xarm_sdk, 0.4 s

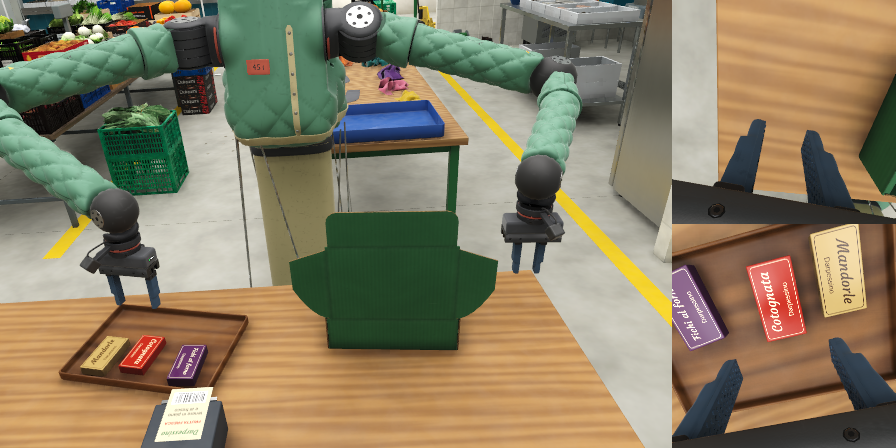R 729 -281 137, 5 -2 -100, -24 -97 0, 74. L 702 551 145, 0 0 -100, -10 -99 0, 32. Base. Camera 1619 163 778, -88 -1 -48, 2 100 -6
right.set_servo_cartesian([729.1, -281.2, 136.8, 179.9, -3.3, -13.6])
right.set_gripper_position(570)
left.set_servo_cartesian([702.5, 551.2, 144.8, 180.0, -0.1, -5.8])
left.set_gripper_position(245)
base.move(0.0, 0.0, 0.0)

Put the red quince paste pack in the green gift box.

right.set_servo_cartesian([754.9, -286.9, 73.0, 180.1, -3.1, -13.4])
right.set_gripper_position(554)
left.set_servo_cartesian([702.3, 550.4, 145.5, 180.0, -0.1, -5.8])
